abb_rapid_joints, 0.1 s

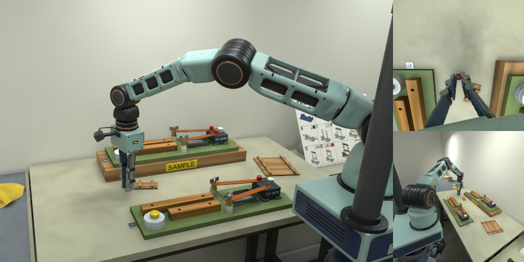R joints -54 67 -23 54 24 62 108, 507 462 51, 1 0 -100, 97 26 1, 14. Torso joints 374. Base. Camera -541 729 627, 85 -40 -35, -41 -91 4
MoveAbsJ [-54.4,66.7,-23.2,54.4,23.7,62.5,108.5], vmax, fine, tool0;
g_MoveTo 14.4;
Set_torso [374.3];
Set_base [0.0,0.0,0.0];

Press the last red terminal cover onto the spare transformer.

MoveAbsJ [-55.4,59.0,-23.7,64.5,22.9,60.7,106.1], vmax, fine, tool0;
g_MoveTo 8.5;
Set_base [0.2,0.0,0.0];
